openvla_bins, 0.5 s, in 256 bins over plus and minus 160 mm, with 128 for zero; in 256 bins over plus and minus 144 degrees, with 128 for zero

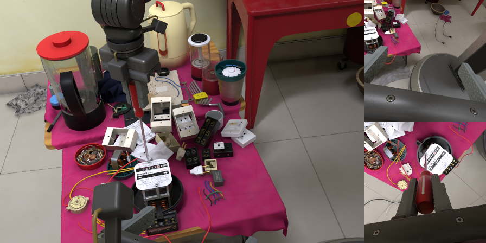R -93 -46 852, 8 75 66, 85 29 -44, 20. L 14 120 439, 43 -17 89, 90 18 -40, 110. Camera 808, -9 -75 -66

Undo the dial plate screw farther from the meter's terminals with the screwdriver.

124 128 129 123 86 91 0 128 128 128 128 128 128 255
